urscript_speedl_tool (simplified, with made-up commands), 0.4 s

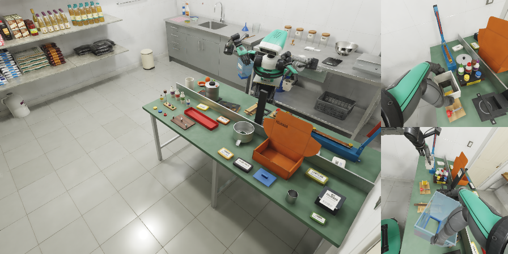R 465 827 1922, 27 96 9, 29 0 -96, 96, tips 15 -19 119, 21 112 122, 4 111 124, -13 110 120, -28 106 101. L 769 906 1644, -28 91 -32, -75 1 66, 60, tips 15 -8 124, 24 -84 125, 6 -84 125, -10 -43 56, -22 -42 51. Base. Camera 2076, -2 63 77, 100 3 0

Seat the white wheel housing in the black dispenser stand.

right: speedl(in_tool([0.000, 0.000, 0.000, 0.00, 0.00, 0.00]), a=5)
right: rq_move(0)
right: set_thumb([-0.003, -0.025, -0.008])
right: set_index([0.000, 0.011, -0.004])
right: set_middle([0.000, 0.004, -0.002])
right: set_ring([0.000, 0.000, 0.000])
right: set_little([0.000, 0.000, 0.000])
left: speedl(in_tool([0.000, 0.000, 0.000, 0.00, 0.00, 0.00]), a=5)
left: rq_move(134)
left: set_thumb([0.000, 0.000, 0.000])
left: set_index([0.000, 0.000, 0.000])
left: set_middle([0.000, 0.000, 0.000])
left: set_ring([0.000, 0.000, 0.000])
left: set_little([0.000, 0.000, 0.000])
set_base([0.048, 0.086, -0.003])
